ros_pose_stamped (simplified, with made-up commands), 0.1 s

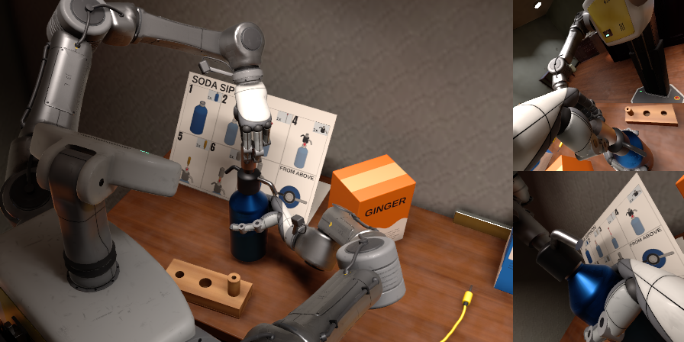R 573 271 127, -59 79 -18, 80 60 0, 72, tips 11 4 133, 25 95 135, 8 89 137, -10 96 132. L 584 256 312, 2 -2 -100, 47 88 -1, 27, tips 15 -29 134, 26 -72 136, 7 -73 135, -11 -44 68. Base. Camera -215 -567 1212, 54 54 -64, 72 -69 3
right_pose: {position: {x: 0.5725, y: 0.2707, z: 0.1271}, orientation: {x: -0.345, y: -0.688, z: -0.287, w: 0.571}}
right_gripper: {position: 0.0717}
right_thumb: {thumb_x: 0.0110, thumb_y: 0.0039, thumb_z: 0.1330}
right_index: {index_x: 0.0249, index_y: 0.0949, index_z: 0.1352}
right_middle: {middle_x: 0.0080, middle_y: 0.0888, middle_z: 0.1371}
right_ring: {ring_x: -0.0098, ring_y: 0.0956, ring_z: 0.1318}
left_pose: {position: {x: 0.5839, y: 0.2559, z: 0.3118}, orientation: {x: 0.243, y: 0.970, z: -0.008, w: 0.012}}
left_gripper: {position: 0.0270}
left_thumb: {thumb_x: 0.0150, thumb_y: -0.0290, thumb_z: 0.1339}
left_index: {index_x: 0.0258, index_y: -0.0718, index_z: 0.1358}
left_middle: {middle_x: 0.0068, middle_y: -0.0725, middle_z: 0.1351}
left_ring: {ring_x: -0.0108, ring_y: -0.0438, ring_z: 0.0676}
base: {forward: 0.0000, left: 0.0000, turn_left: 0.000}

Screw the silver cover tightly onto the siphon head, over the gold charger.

right_pose: {position: {x: 0.5733, y: 0.2698, z: 0.1284}, orientation: {x: -0.344, y: -0.689, z: -0.287, w: 0.569}}
right_gripper: {position: 0.0562}
right_thumb: {thumb_x: 0.0010, thumb_y: 0.0309, thumb_z: 0.1300}
right_index: {index_x: 0.0240, index_y: 0.0739, index_z: 0.1358}
right_middle: {middle_x: 0.0072, middle_y: 0.0678, middle_z: 0.1314}
right_ring: {ring_x: -0.0096, ring_y: 0.0900, ring_z: 0.1318}
left_pose: {position: {x: 0.5839, y: 0.2544, z: 0.3115}, orientation: {x: 0.463, y: 0.886, z: -0.004, w: 0.010}}
left_gripper: {position: 0.0117}
left_thumb: {thumb_x: 0.0160, thumb_y: -0.0474, thumb_z: 0.1289}
left_index: {index_x: 0.0243, index_y: -0.0603, index_z: 0.1328}
left_middle: {middle_x: 0.0068, middle_y: -0.0640, middle_z: 0.1320}
left_ring: {ring_x: -0.0108, ring_y: -0.0438, ring_z: 0.0645}
